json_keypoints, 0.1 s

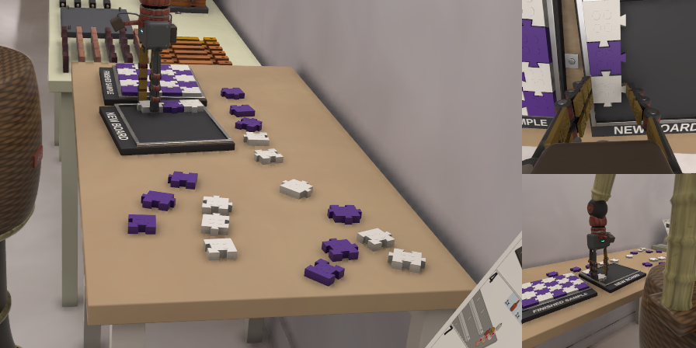R 401 191 46, 0 -1 -100, 37 -93 1, 51. Base. Camera 667 -1633 659, 0 92 -39, 100 4 9
{"arm": {"points": [400.8, 192.3, 165.7, 387.9, 224.6, 45.5, 413.9, 158.3, 46.0]}, "base": [0.0, 0.0, 0.000]}

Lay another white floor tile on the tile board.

{"arm": {"points": [401.7, 193.2, 165.2, 386.9, 230.3, 44.9, 416.7, 154.5, 45.4]}}
